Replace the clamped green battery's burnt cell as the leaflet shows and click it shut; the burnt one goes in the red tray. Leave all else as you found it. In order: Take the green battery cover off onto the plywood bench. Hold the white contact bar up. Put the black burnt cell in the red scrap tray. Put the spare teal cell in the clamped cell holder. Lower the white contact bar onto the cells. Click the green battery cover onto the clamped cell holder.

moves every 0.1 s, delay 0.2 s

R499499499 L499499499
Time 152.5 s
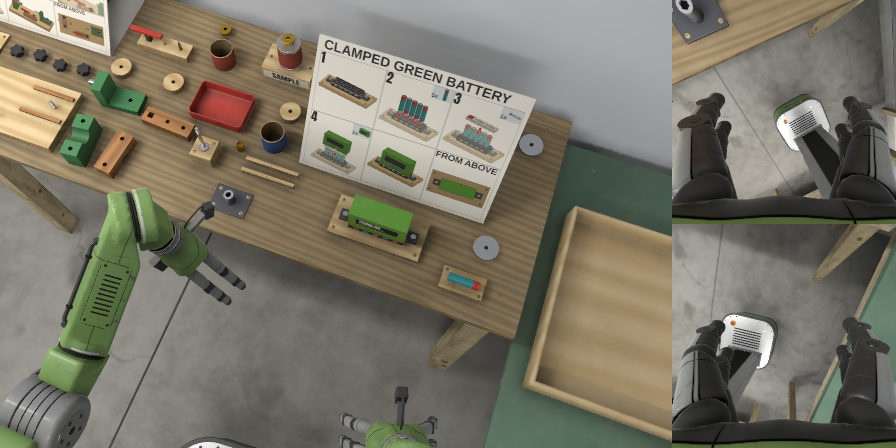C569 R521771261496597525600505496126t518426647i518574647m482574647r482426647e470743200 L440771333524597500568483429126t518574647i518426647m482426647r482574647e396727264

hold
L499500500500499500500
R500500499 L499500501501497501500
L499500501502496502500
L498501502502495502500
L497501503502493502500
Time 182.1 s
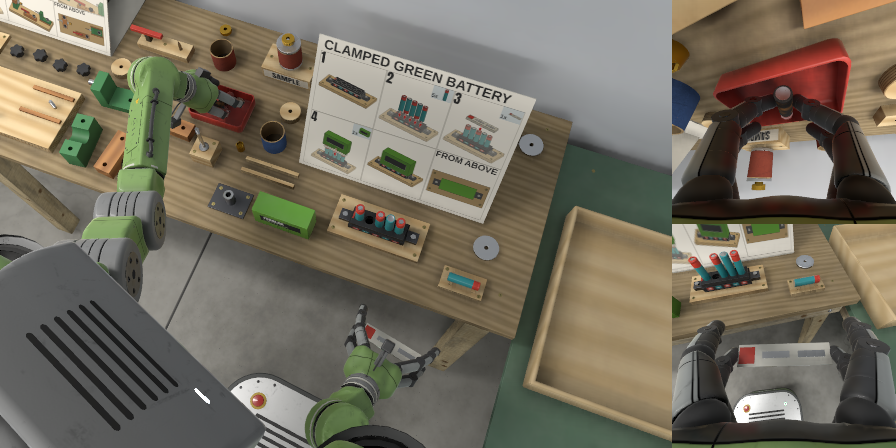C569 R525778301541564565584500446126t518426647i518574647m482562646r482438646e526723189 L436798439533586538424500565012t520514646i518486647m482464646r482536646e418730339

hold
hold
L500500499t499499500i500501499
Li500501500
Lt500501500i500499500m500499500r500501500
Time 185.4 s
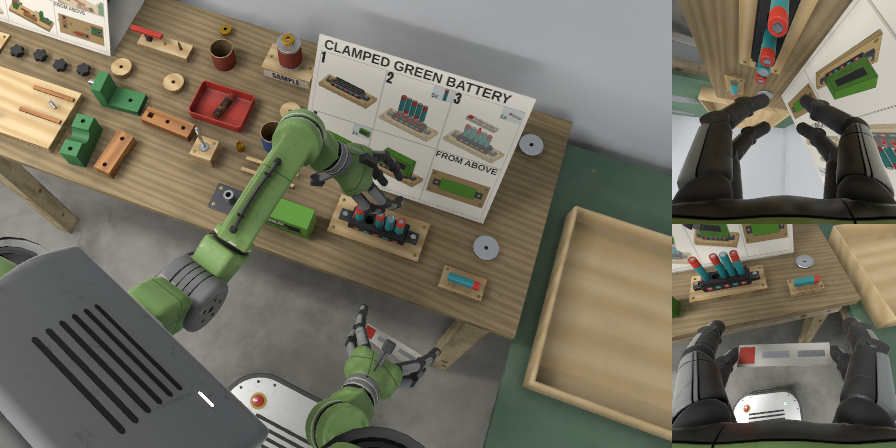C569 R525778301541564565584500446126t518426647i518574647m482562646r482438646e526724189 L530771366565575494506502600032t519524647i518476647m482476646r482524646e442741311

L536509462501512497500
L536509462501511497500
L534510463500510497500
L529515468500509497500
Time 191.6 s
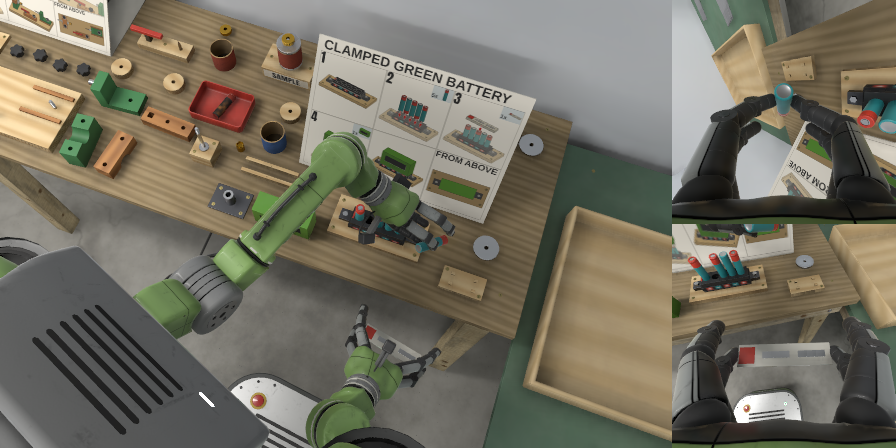C569 R525778301541564565584500446126t518426647i518574647m482562646r482438646e526724189 L541769349567569473442571540013t518513647i518485647m482464646r482536646e446737312

L482495511480480507500
L482497510480480507500
L482498510480479508500
L482500510480479508500
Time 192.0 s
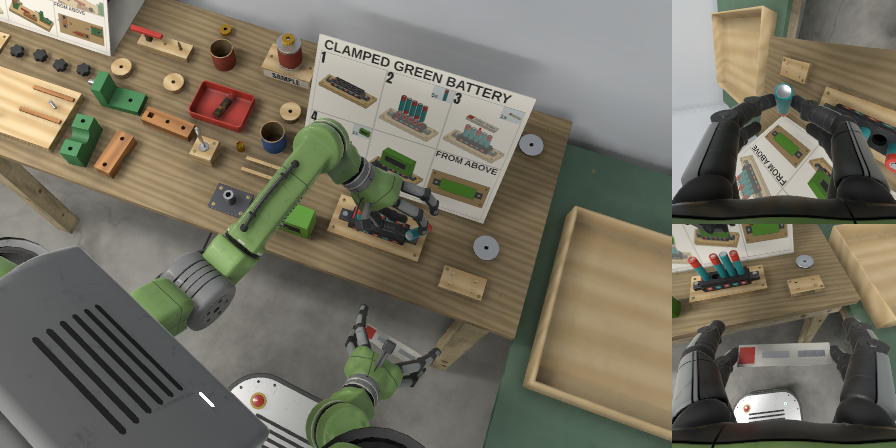C569 R525778301541564565584500446126t518426647i518574647m482562646r482438646e526724189 L535767353567569473429570503013t518513647i518485647m482464646r482536646e443737312

L483501511480479508500
L482502511480479508500
L482503510481479508500
L482504510481479508500
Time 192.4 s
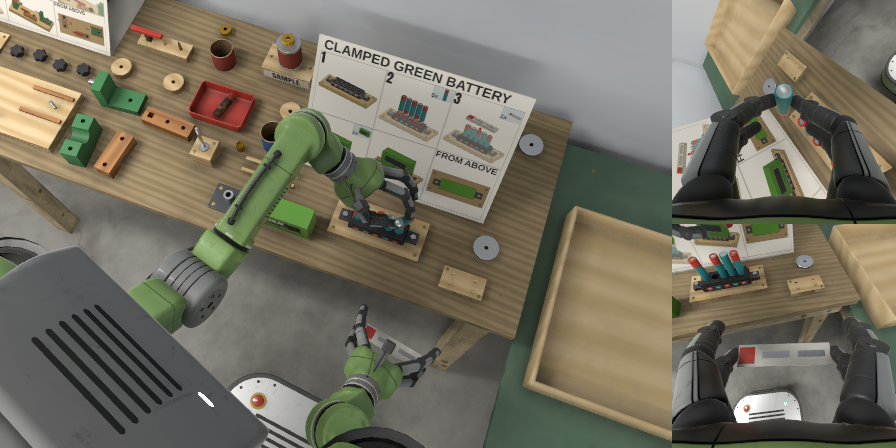C569 R525778301541564565584500446126t518426647i518574647m482562646r482438646e526724189 L527767359567569473428553455013t518513647i518485647m482464646r482536646e440735314

L482505511481479508500
L482505511481479508500
L483505510482479508500
L484506509484482507500e495501502
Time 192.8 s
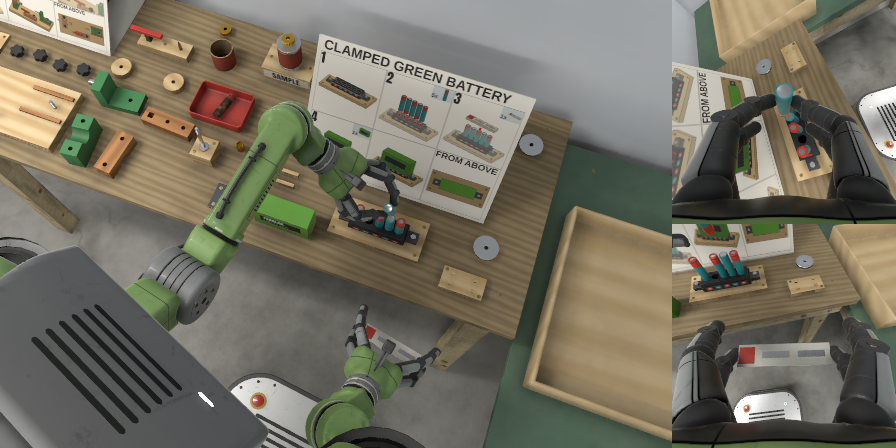C569 R525778301541564565584500446126t518426647i518574647m482562646r482438646e526724189 L519769364567570475443526422013t518513647i518485647m482464646r482536646e437734315

L487507507487485505500e496502502
L492510504492490503500e497502501
L496513501496496502500e499502500
L498510500499499501500
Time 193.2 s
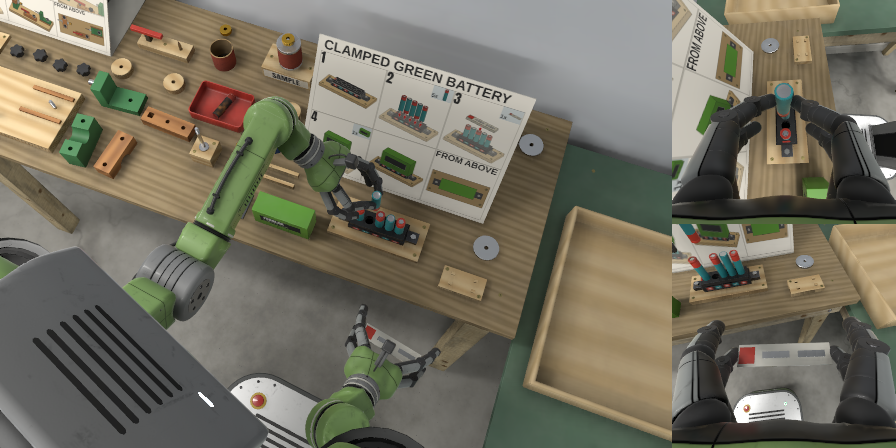C569 R525778301541564565584500446126t518426647i518574647m482562646r482438646e526724189 L514772368567571476463503407013t518513647i518485647m482464646r482536646e436735315

hold
hold
hold
hold
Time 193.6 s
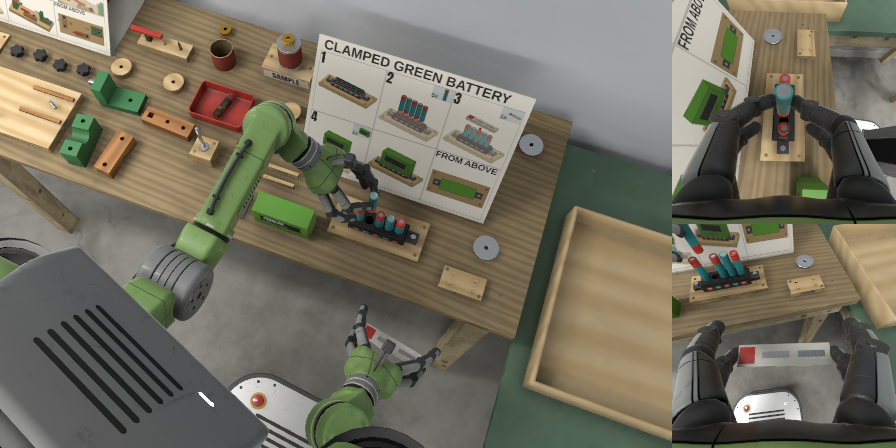C569 R525778301541564565584500446126t518426647i518574647m482562646r482438646e526724189 L513776368566571476465500406013t518513647i518485647m482464646r482536646e436735315

hold
L499499499
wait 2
L498508499500500499500
L496518498500500498500
L497525498
L498527499
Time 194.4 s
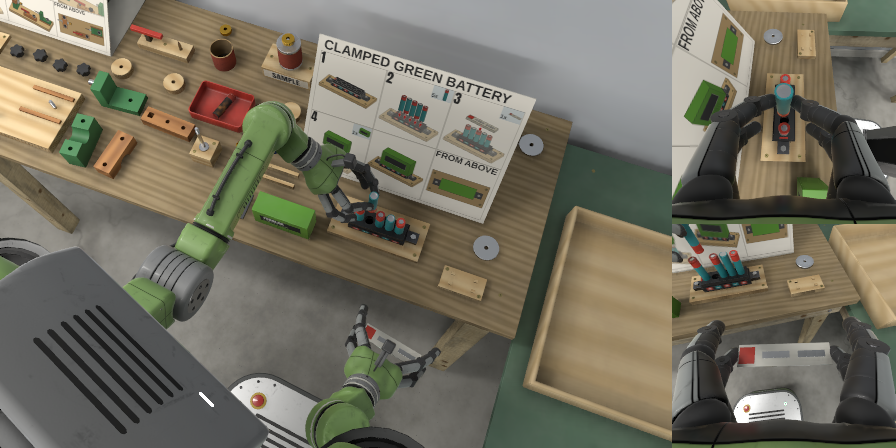C569 R525778301541564565584500446126t518426647i518574647m482562646r482438646e526724189 L513778368567571476465500406013t518513647i518485647m482464646r482536646e435736315

L499522500
L499515500
L499509499
L499506499
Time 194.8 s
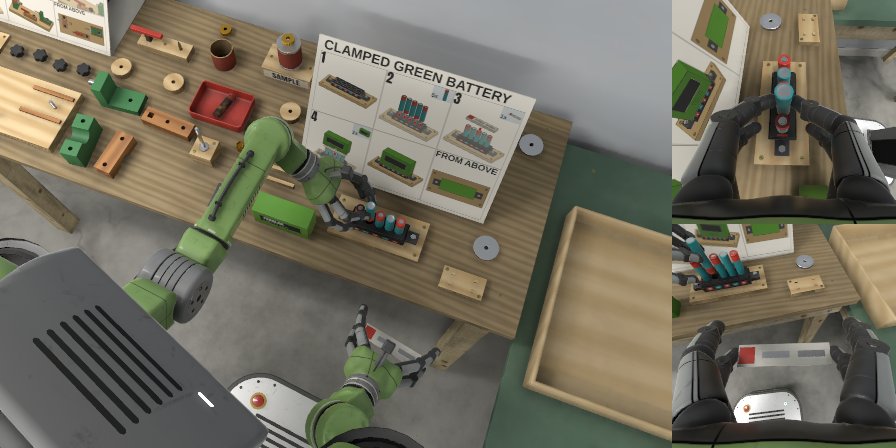C569 R525778301541564565584500446126t518426647i518574647m482562646r482438646e526724189 L512789368567570475465501406013t518513647i518485647m482464646r482536646e435738315

L499502499
hold
hold
hold
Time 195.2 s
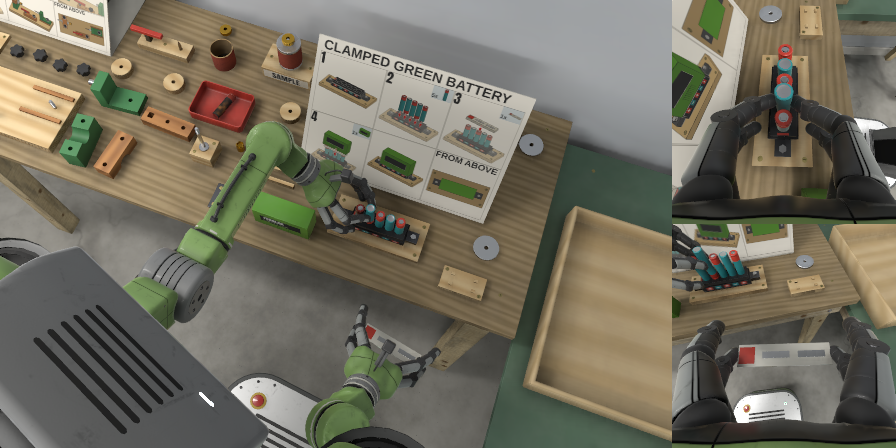C569 R525778301541564565584500446126t518426647i518574647m482562646r482438646e526724189 L512791368567570476465501406013t518513647i518485647m482464646r482536646e435738315

L499503499
L499507499
L499508499
L499506500
L499503500
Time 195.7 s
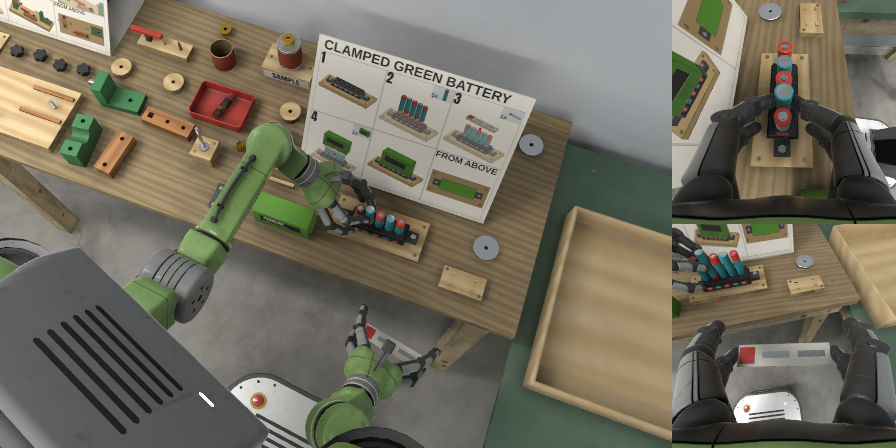C569 R525778301541564565584500446126t518426647i518574647m482562646r482438646e526724189 L512793368567570476465501406013t518513647i518485647m482464646r482536646e435739315

hold
hold
hold
L499500499t501500500i500501500
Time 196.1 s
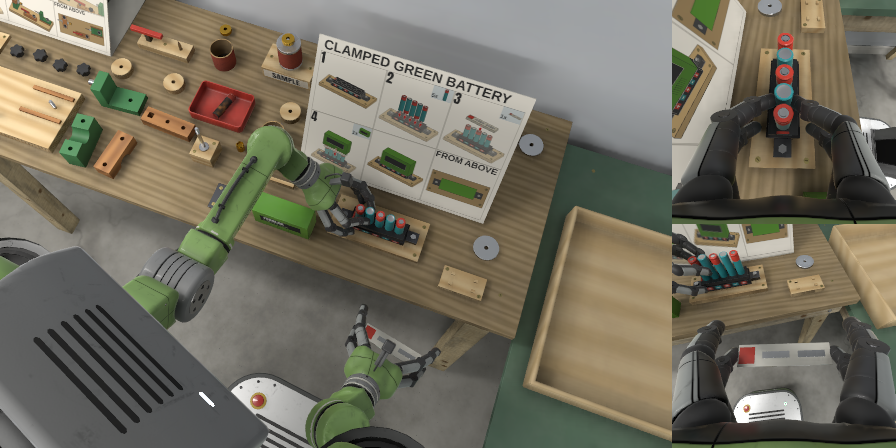C569 R525778301541564565584500446126t518426647i518574647m482562646r482438646e526724189 L512795368567570476465501406013t518513647i518485647m482464646r482536646e435739315

Lt500501500i500501500
Li500499500m500499500r500501500
R499499500 L500498499t500501500i500499500m500498500r500502500
R499499508500499500500 L499489499t500501499i500498499m500497500r500503500
R498498519500498500500 L499477499t500503499i500497499m500496500r500504500
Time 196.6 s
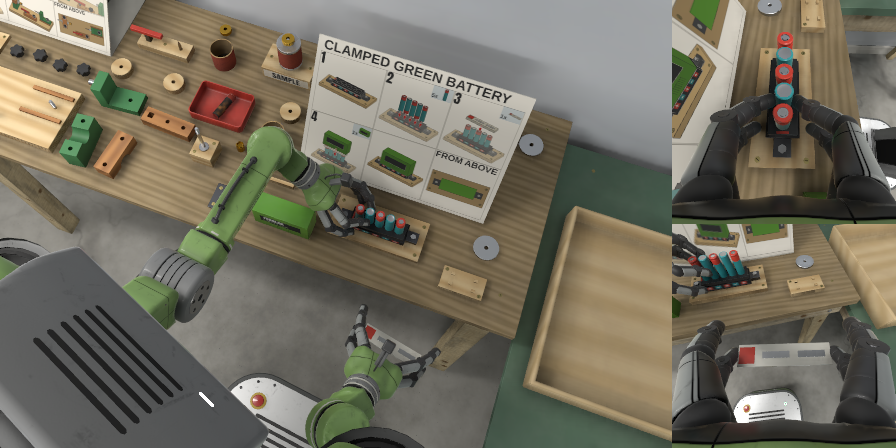C569 R525778301541564565584500446126t518426647i518574647m482562646r482438646e526724189 L512795368567570476465501406016t518515647i518483648m482464646r482536646e435739315

R497496532500497500500 L498466500t500512500i500488499m500491500r500509500
R497495542500496500500 L494462500t500520500i500481499m500487500r500513500
R497495548499496500500 L482471501499500499500t500521500i500480499m500486500r500514500
R497495550499496500500 L470484502m500491500r500509500
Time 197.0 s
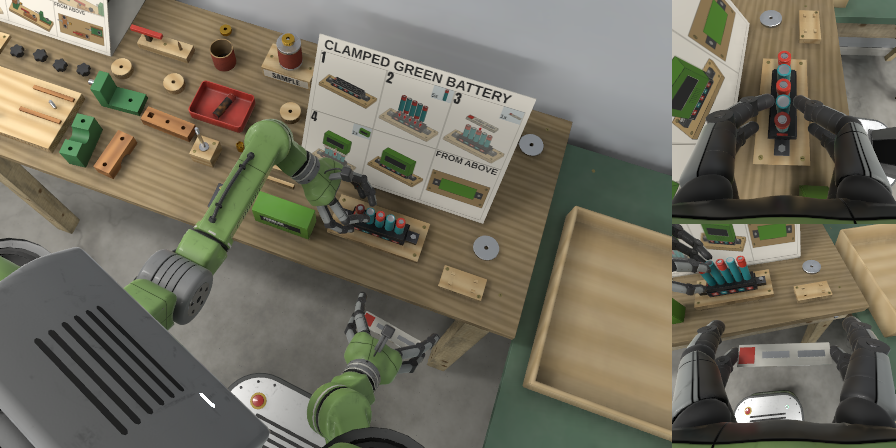C569 R525778312539564566586500449126t518426647i518574647m482562646r482438646e515731197 L512784368567570476465501406030t518523647i518477647m482458647r482542647e434737314

R497494550500496501500 L457494504499500498500i500493500m500497500r500503500
R497494550500495501500 L448498505499501498500m500502500r500498500
R497494550500495500500 L445500505499501498500m500504500r500496500
R497494549499495500500 L444500505498501498500m500505500r500495500
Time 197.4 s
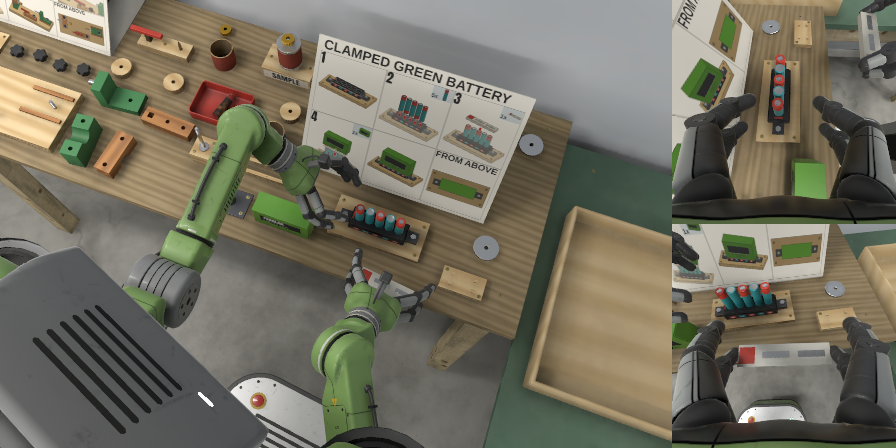C569 R524776334535565568589500454126t518426647i518574647m482562646r482438646e509739217 L497778369569569476466501406064t518540646i518460646m482447647r482553647e428737311

R497495548499496501500e497502528 L444500504m500505500r500495500e485501502
R497495547500496501500 L445500504499500499500m500505500r500495500
R498500539499497500500 L447500504499500499500m500505500r500495500
R498505528500497500500 L450500504499501498500m500505500r500495500
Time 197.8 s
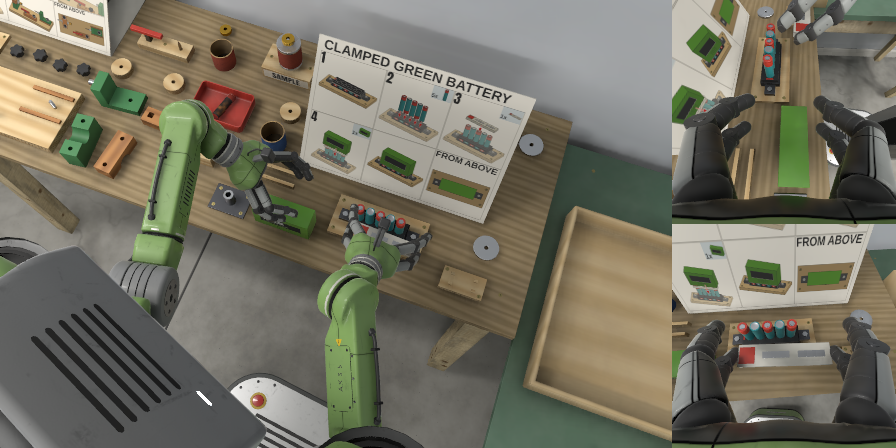C569 R523774356530565569592500461126t518426647i518574647m482562646r482438646e507740238 L473777372570566475466501406065t518540646i518460647m482453647r482547647e421737311

R498512514 L460500503m500505500r500495500
R499516504 L472500501m500504500
R500511499 L486500499
hold
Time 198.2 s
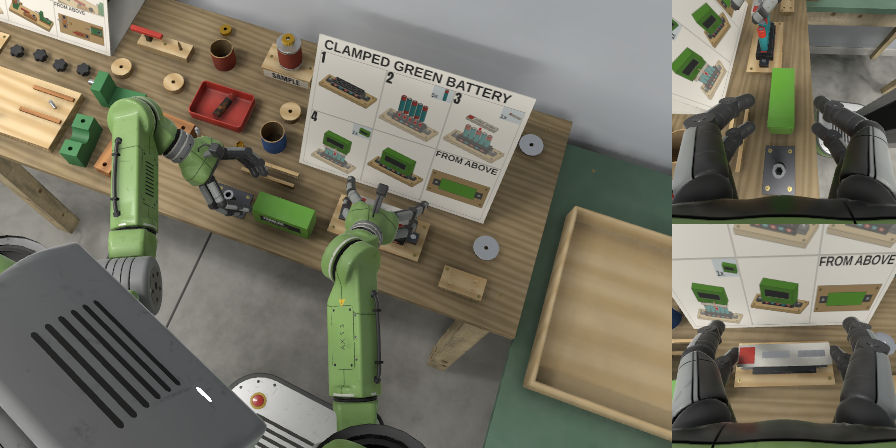C569 R523777367528566570593499464126t518426647i518574647m482562646r482438646e507741246 L454778374572564474466501406065t518540646i518460647m482458647r482542647e416734314

L500499499
hold
hold
hold
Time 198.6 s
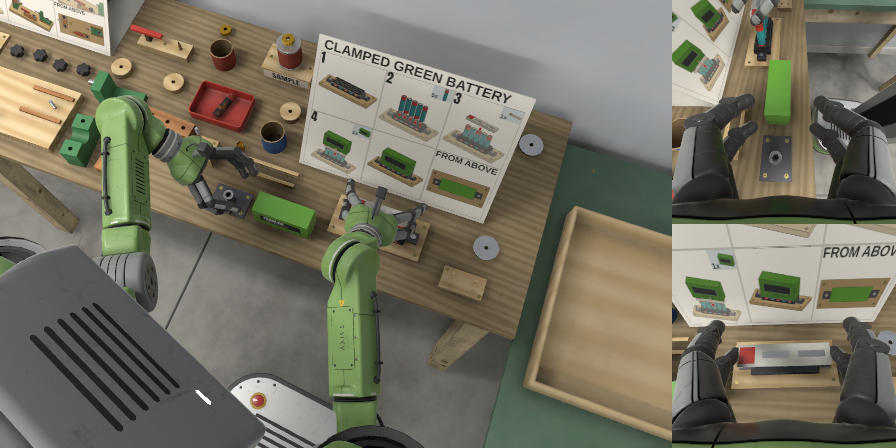C569 R523779367528566570593500464126t518426647i518574647m482562646r482438646e507741246 L452778374572565474465501406065t518540646i518460647m482460647r482541647e416734314

L501499498
R501499498
hold
hold
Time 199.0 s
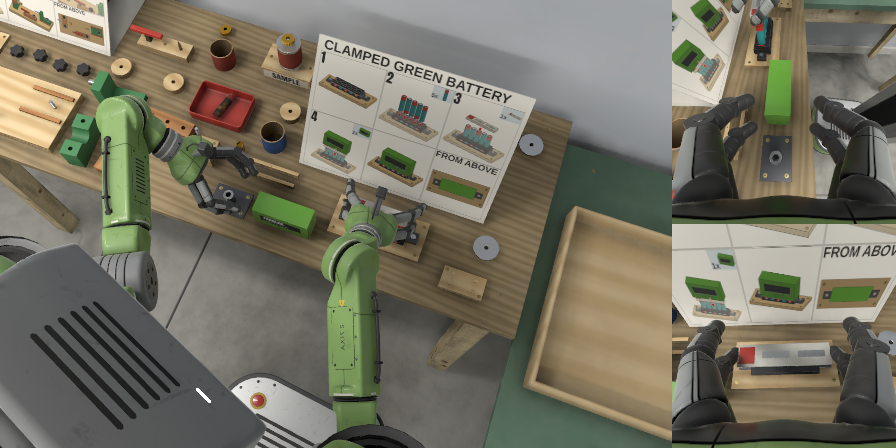C569 R523779367528566570593500464126t518426647i518574647m482562646r482438646e507741246 L452778374572565474465501406065t518540646i518460647m482460647r482541647e416734314

hold
R500505499
R500509500499500500500
R500509499
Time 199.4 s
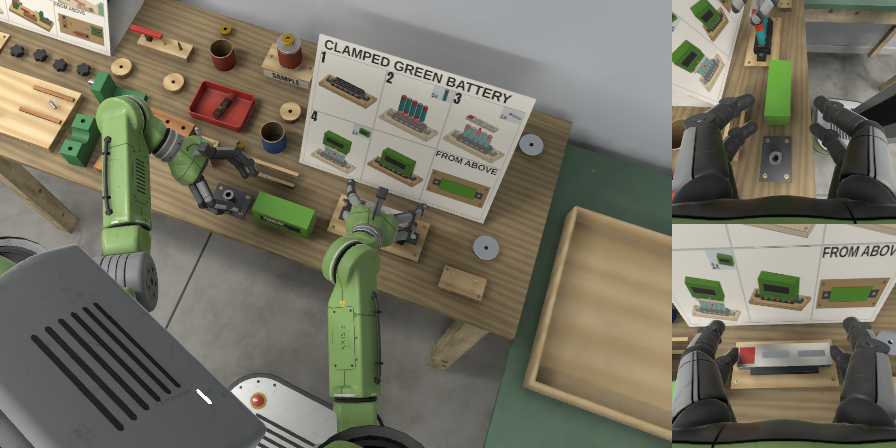C569 R523780367528566570593500464126t518426647i518574647m482562646r482438646e507741246 L452778374572565474465501406065t518540646i518460647m482460647r482541647e416734314

R500506499
R500503499
hold
R500500498
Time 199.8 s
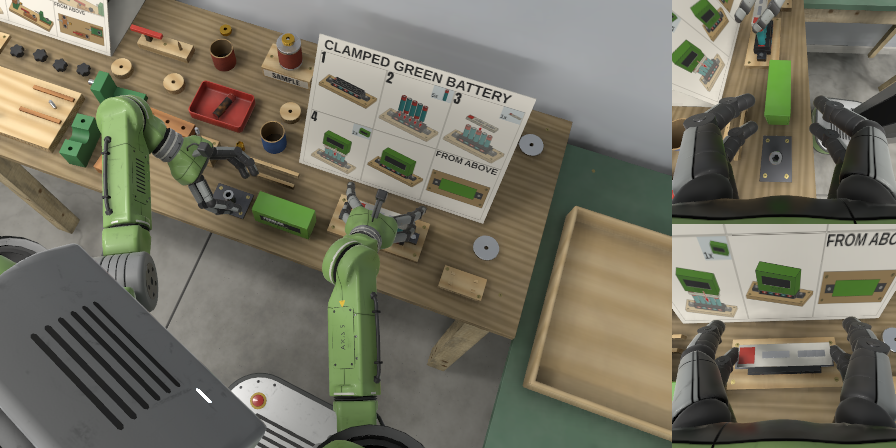C569 R523783367528566569593499464126t518426647i518574647m482562646r482438646e507742246 L452778374572565474465501406065t518540646i518460647m482460647r482541647e416734314

hold
hold
hold
Rm500498501r500501501 L508506499
R501500499m500500501r500500501 L515512499
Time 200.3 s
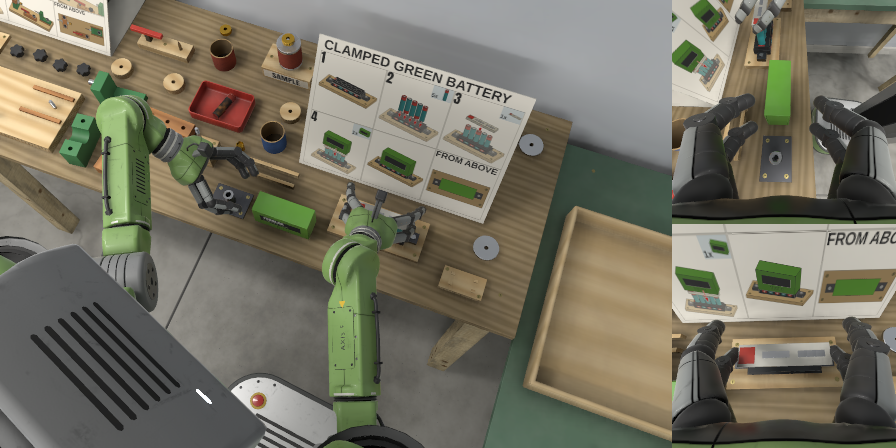C569 R523783367528566569593499464126t518426647i518574647m482562646r482438646e507742246 L452778374572565474465501406065t518540646i518460647m482460647r482541647e416734314

Rt500499500m500501500r500499500 L518513499500501500500
Rm500501500r500499500 L516511500500501500500
R500500499m500502500r500499500 L510507499
R500498498m500503500r500498500
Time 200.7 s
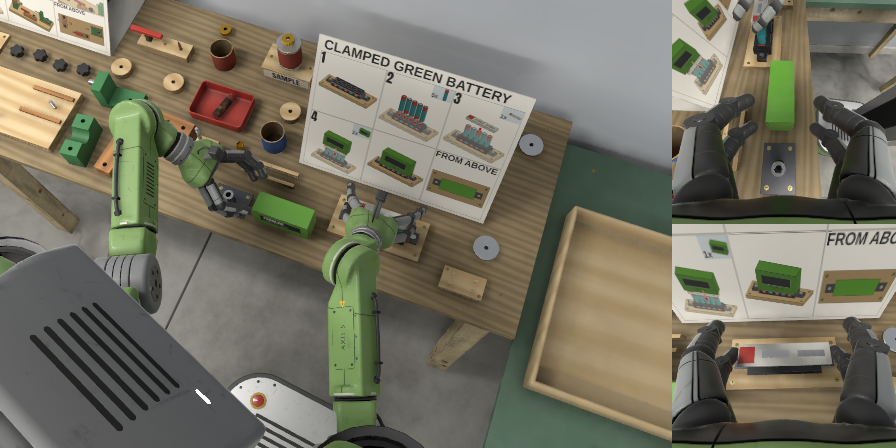C569 R523784367528566570593499464126t518425647i518574647m482564646r482436646e507742246 L458782374571564473464500407065t518540646i518460647m482460647r482541647e418736315

R499491497m500504500r500497500
R499482495m500507500r500493500
R501476492t500501500m500508500r500491500
R504476487500502500500r500494501
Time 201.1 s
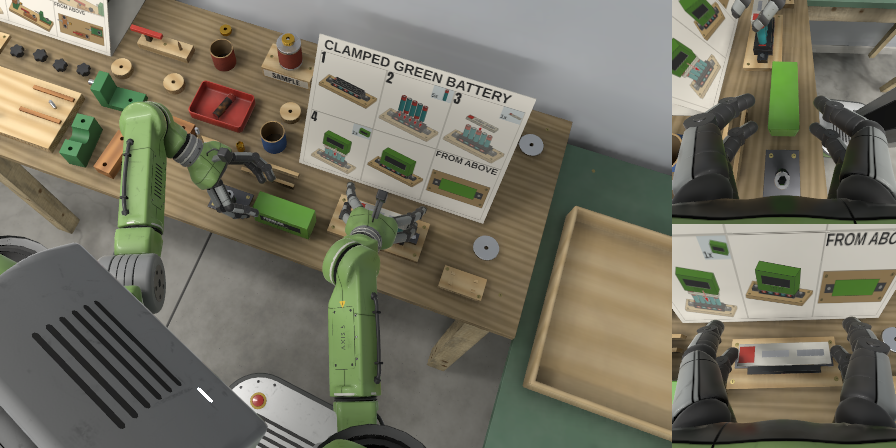C569 R523781367528566570593499464126t518425647i518574647m482568646r482433646e507741245 L460784374571564473464500407065t518540646i518460647m482460647r482541647e418737315

R512482478501504500500m500502501
R519489469501506500500
R523493463501508500500
R525494461501508499500
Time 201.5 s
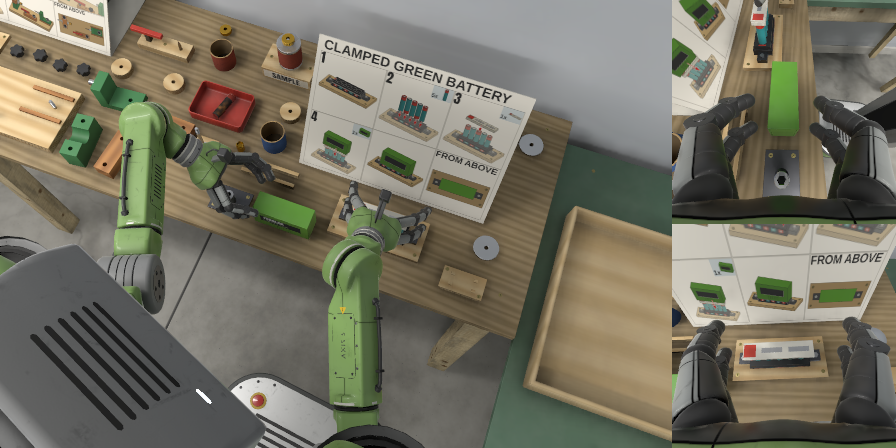C569 R526773359530566569592500460126t518426647i518574647m482575646r482425646e507740237 L459784375571564473464500407065t518540646i518460647m482460647r482541647e418737315

R526496459501509499500
R526496460501509499500
R525495462500508499500
R523496465500508500500
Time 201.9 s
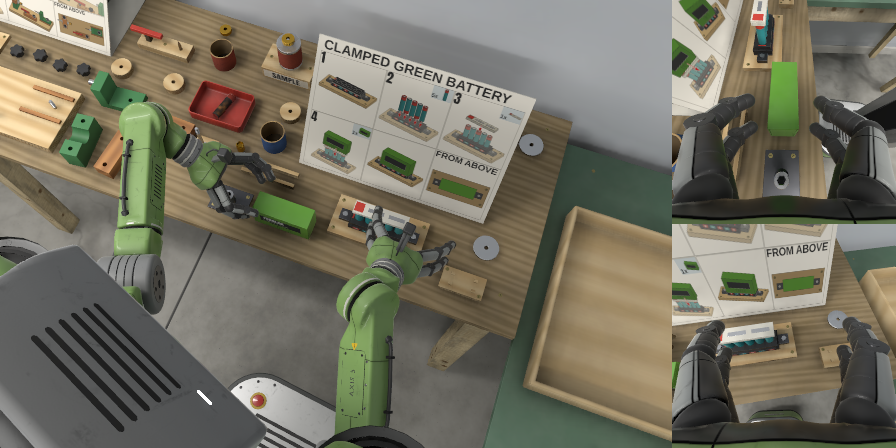C569 R537770342538565566586500450126t518426647i518574647m482574647r482426647e505738223 L460784374571564473464500407065t518540646i518460647m482460647r482541647e418737315

R518497473500506500500
R512498481500504499500
R506499490
hold
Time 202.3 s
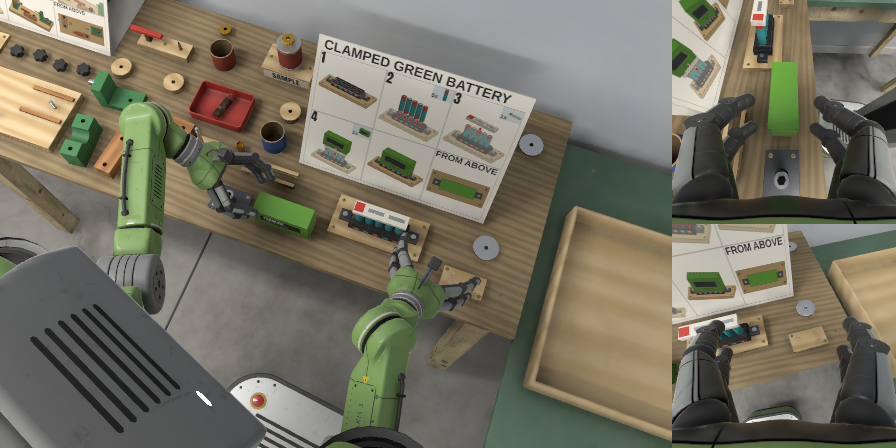C569 R545769330544565562582501442126t518426647i518574647m482574647r482426647e502736216 L460784374571564473464500407065t518540646i518460647m482460647r482541647e418737315

R500500499500501500500
hold
R500499499
hold
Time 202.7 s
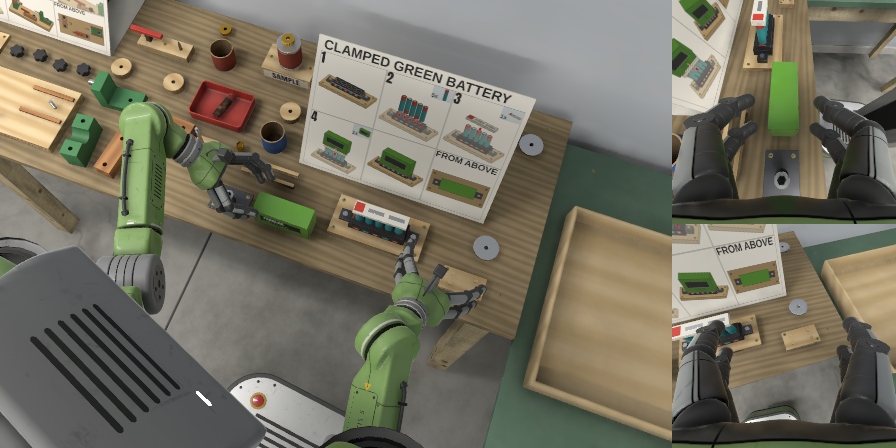C569 R546769328545565561580500441126t518426647i518574647m482574647r482426647e502735214 L460784374571564473464500407065t518540646i518460647m482460647r482541647e418737315

hold
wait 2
L506507497t500495500i500505500m500505500r500495500
L514516494
L521524491t500499500i500501500m500501500r500499500
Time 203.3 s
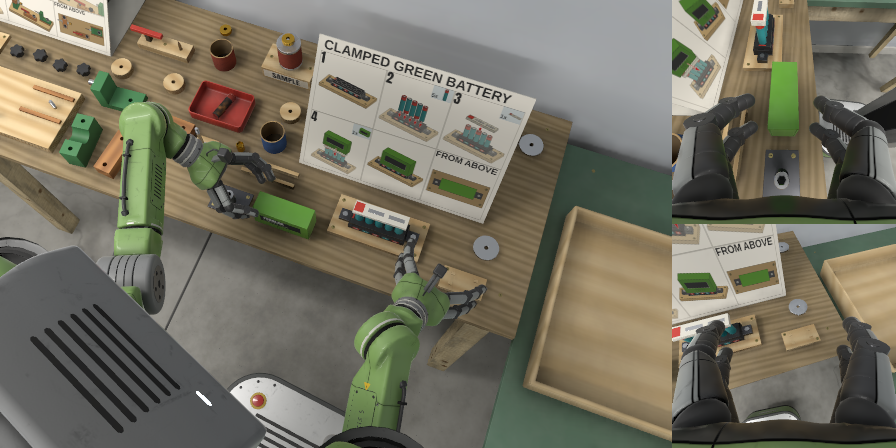C569 R547768328545565561580500441126t518426647i518574647m482574647r482426647e502735214 L460784374571564473464500407065t518540646i518460647m482460647r482540647e418737314

L524528490500499500500t500493499i500511498m500511498r500489498
L520524491t500499500i500502500m500502500r500498500
L514517493501499500500t500493499i500509499m500509499r500491499
L507508496t500502501i500497501m500497501r500503501
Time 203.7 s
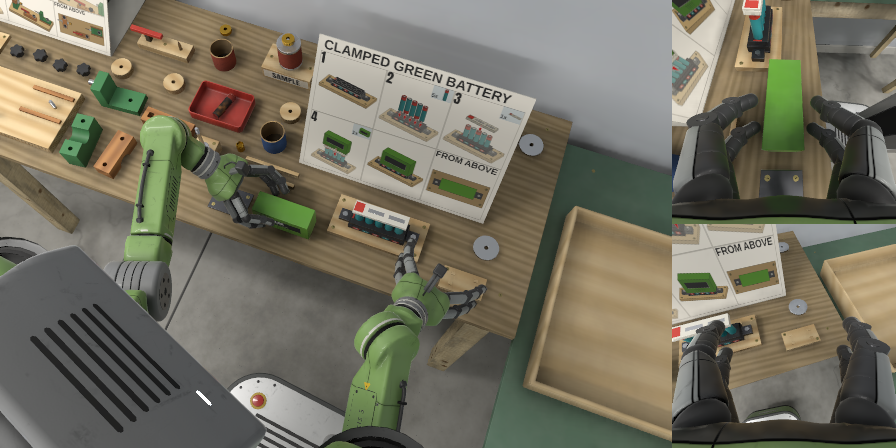C569 R547768328545565561580500440126t518426647i518574647m482574647r482426647e502735214 L469795371571564472464499407051t518534646i518467646m482467646r482533646e421741312

hold
L500500499
hold
Lt500496500i500503500m500503500r500497500
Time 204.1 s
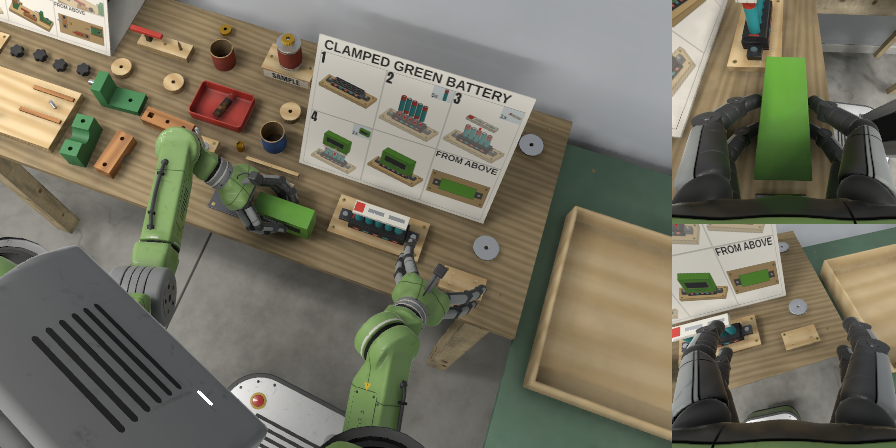C569 R547768328545565561580500441126t518426647i518574647m482574647r482426647e502735214 L472798370572564473465500406050t518534647i518467647m482467646r482533647e421742311

Lt500494500i500505500m500505500r500495500
Li500505500m500505500r500495500
L500500499t500494500i500505500m500505500r500495500
Lt500495500i500505500m500505500r500495500
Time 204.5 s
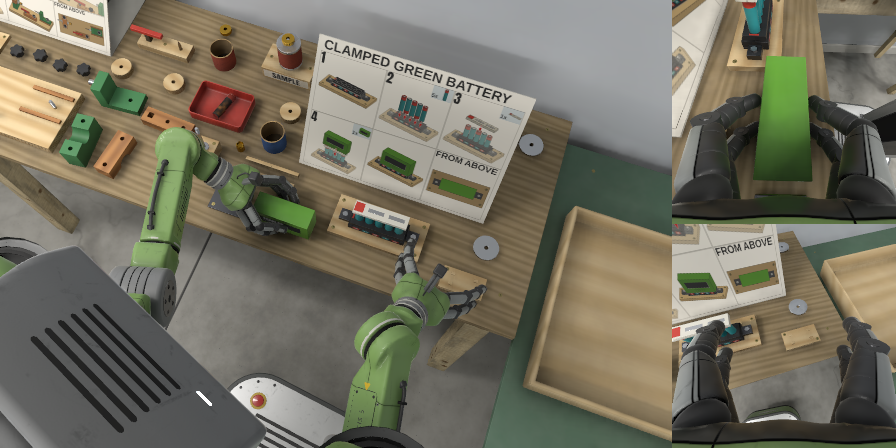C569 R547768328545565561580500441126t518426647i518574647m482574647r482426647e502735214 L472799370572564473465500406046t518531647i518469647m482469647r482531647e421742311

Lt500493498i500509498m500509498r500491498
L499498499t500482493i500526491m500526491r500475491
L500490499t500473488i500538483m500538483r500463483
L500479499t500476491i500534486m500534486r500467487
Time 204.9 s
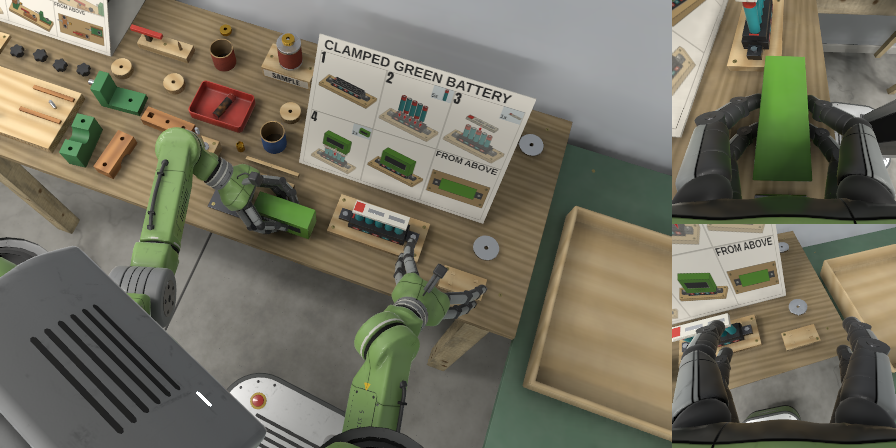C569 R547768328545565561580500441126t518426647i518574647m482574647r482426647e502735214 L472799370572564473465500406040t518528647i518472647m482472646r482528646e421742311

L500467499t500477492m500533487r500469488
L500458499t500478492i500533487
L502455498r500470488
L506457498m500532487
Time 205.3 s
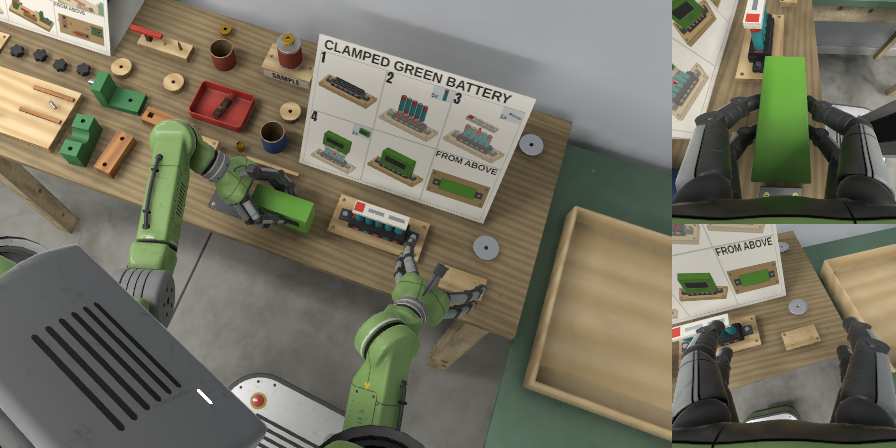C569 R547768328546565561580500440126t518426647i518574647m482574647r482426647e502735214 L472786370572565474465501406039t518527646i518472646m482472646r482527646e421739309

L516468498
L528481497
L539491496
L546496496
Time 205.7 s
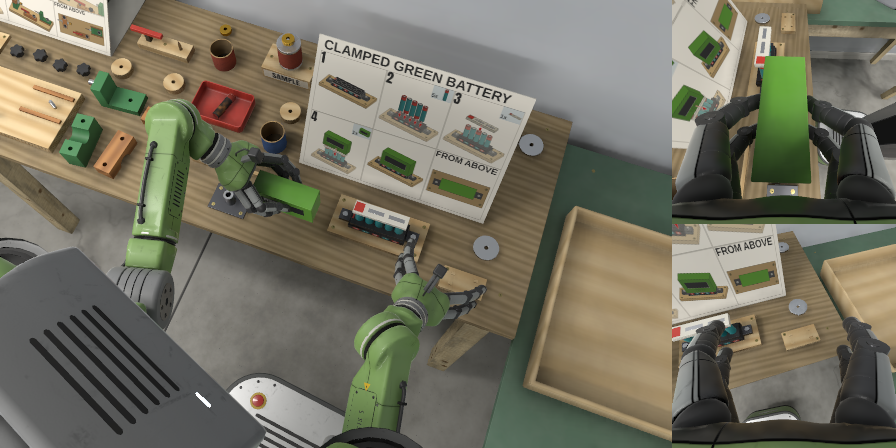C569 R546768328546565561580500440126t518426647i518574647m482574647r482426647e502735214 L479772369571565474465500406039t518527646i518472646m482472646r482527646e423736309

Re500499500 L549499495e514505504
L550499494
L549499494
L548499495
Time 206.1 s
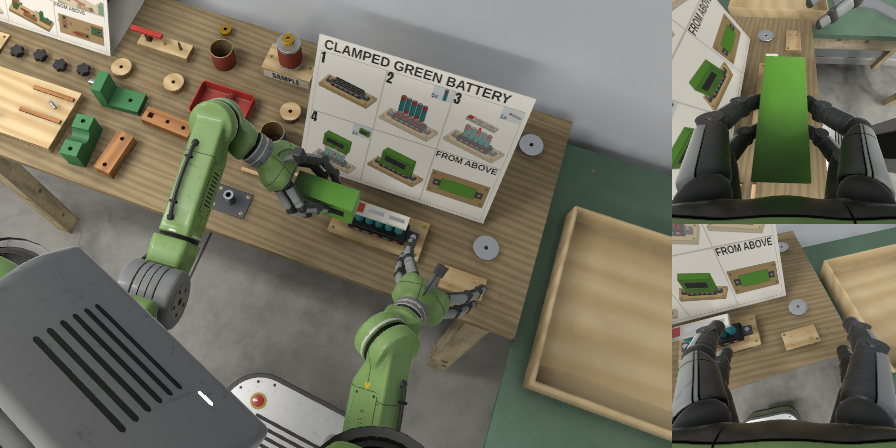C569 R547769328546565561580500440126t518426647i518574647m482574647r482426647e502735214 L500771367571565473465500406039t518527646i518472646m482472646r482527646e429737312

L543500495
L535502496
L522508497
L510511499
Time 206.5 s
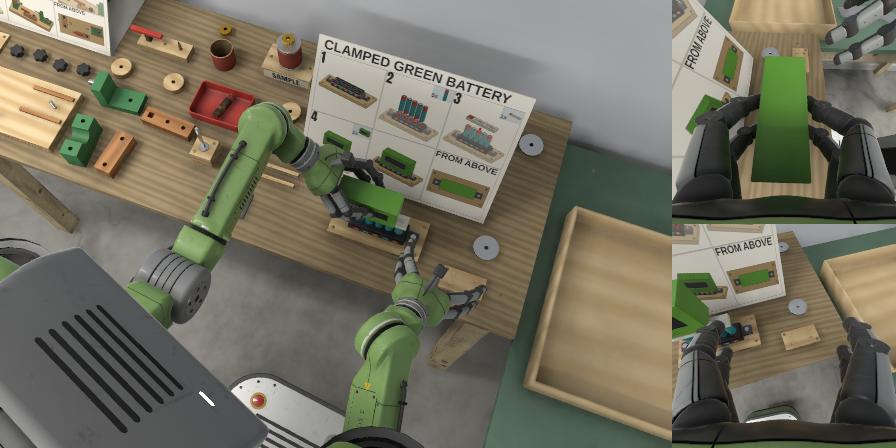C569 R547768328546565561580500440126t518426647i518574647m482574647r482426647e502735214 L518772365571565473465500406039t518527646i518472646m482472646r482527646e436736315

L502508499
hold
L499500499
hold
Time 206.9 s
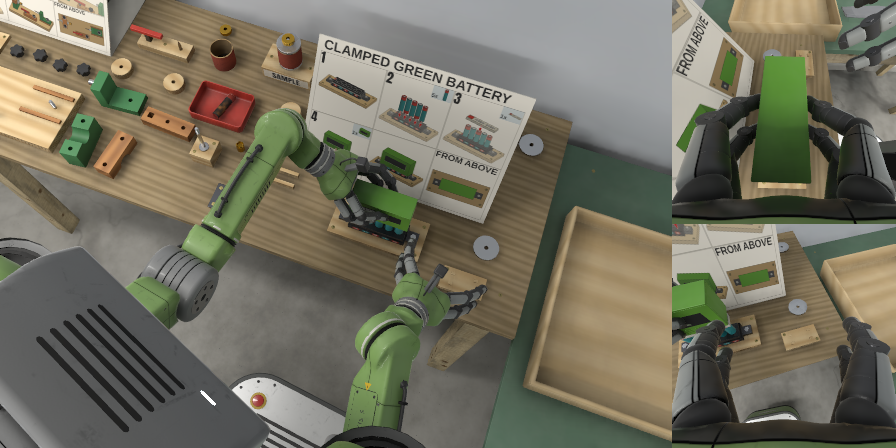C569 R547768328545565561580500441126t518426647i518574647m482574647r482426647e502735214 L521775365572565473465500406039t518527646i518472646m482472646r482527646e437736315

L500501499
L500507499500499500500
L500515498
L500524498
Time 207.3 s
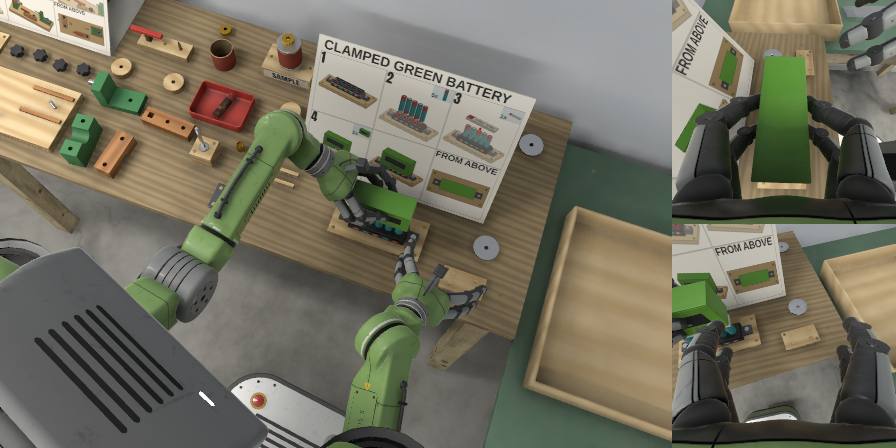C569 R547768328545565561580500441126t518426647i518574647m482574647r482426647e502735214 L521776365572564473465500406039t518527646i518472646m482472646r482527646e437736315

L499529499
L499524500
L499517500
L499511499
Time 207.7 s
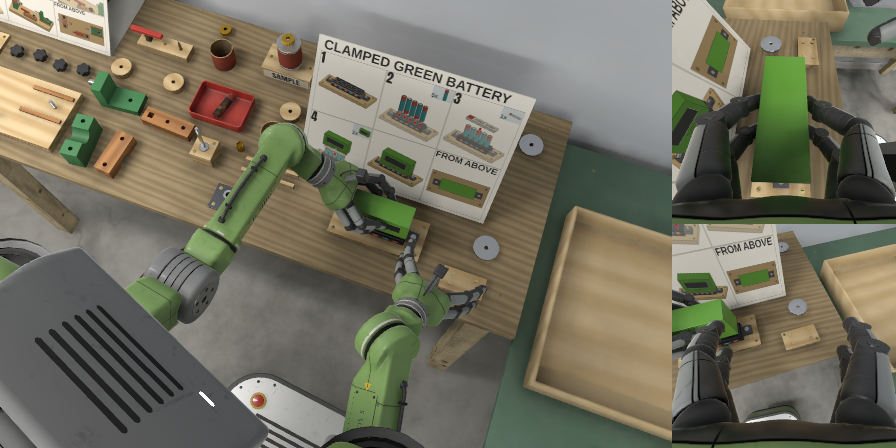C569 R547768328545565561580500441126t518426647i518574647m482574647r482426647e502735214 L521788364572564473465500406039t518527646i518472646m482472646r482527646e437738315

L499507499
L499503499
L499501499
hold
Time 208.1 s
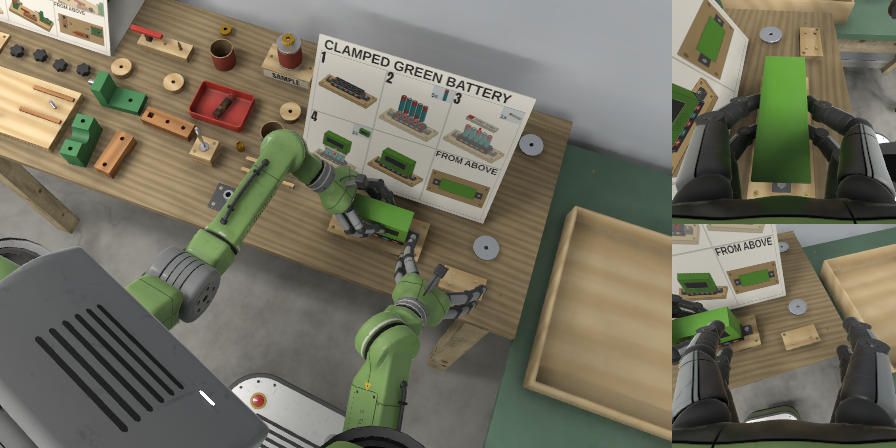C569 R547768328545565561580500441126t518426647i518574647m482574647r482426647e502735214 L521791365572564474466500406039t518527646i518472646m482472646r482527646e438739315

hold
L499501499
L499504499
L500506499
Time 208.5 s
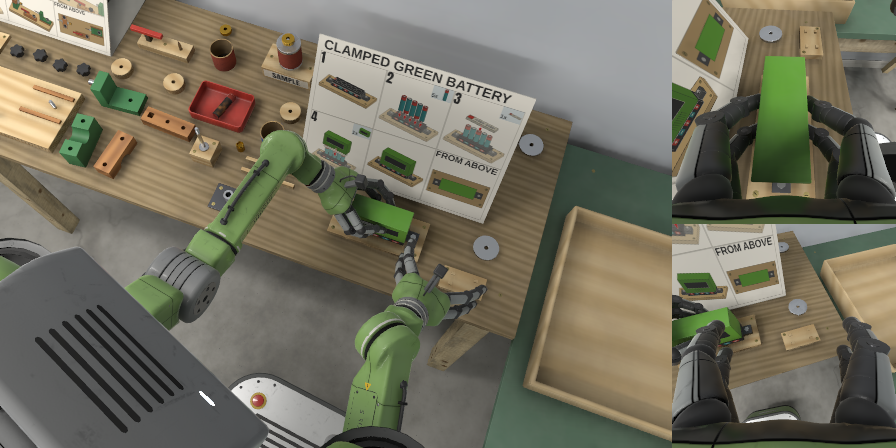C569 R547768328545565561580500441126t518426647i518574647m482574647r482426647e502735214 L521792364572564474466500406039t518527646i518472646m482472646r482527646e437739315

L499508499
L499510499
L499513499
L500514499
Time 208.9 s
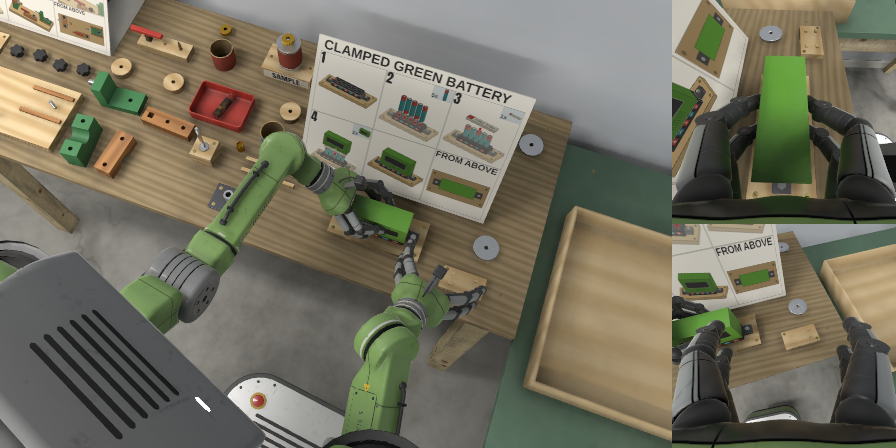C569 R546768327546564561580500441126t518426647i518574647m482574647r482426647e502735214 L521792364573564474466501406038t518527646i518472646m482472646r482527646e438739316

L500515499
Lt500476491i500534486m500533487r500467487
Lt500475490m500534486r500465486
L499511499t500474490i500535485m500535486
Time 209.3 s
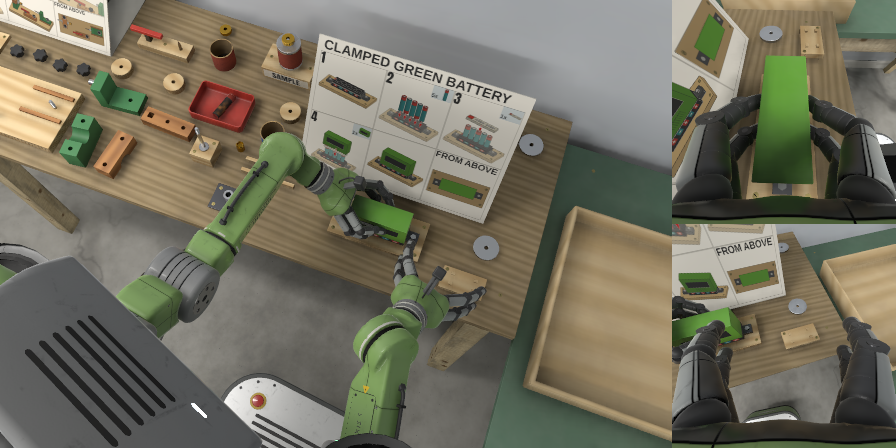C569 R546768327546564562580500441126t518426647i518574647m482574647r482426647e502735214 L521793365573563474466501406038t519527646i518473646m482473645r482528645e438738316

L499506498r500464485
L500502499i500536484m500536485
L500499499t500474490
L499498499500499500500
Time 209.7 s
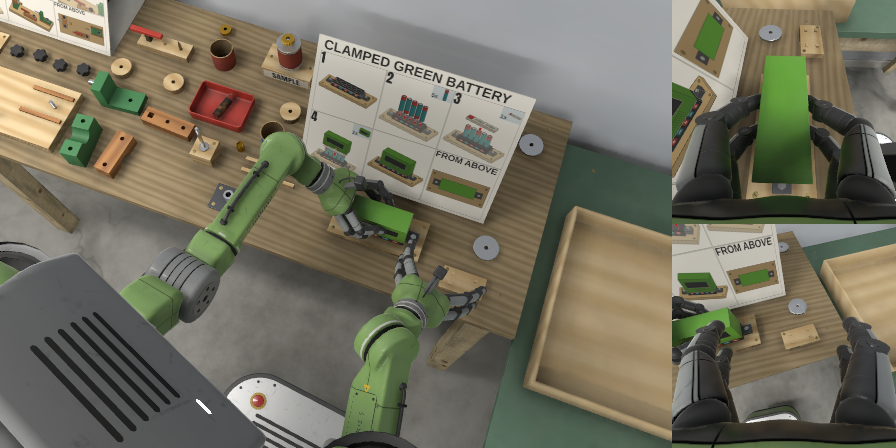C569 R547768328545565561580500441126t518426647i518574647m482574647r482426647e502735214 L521792365572564474465500406038t519527646i518473646m482473646r482527645e438739316

L500497499
hold
hold
L500499499t500486496i500519494m500519494r500481494
L499500499t501500500i500501500m500501500r500499500
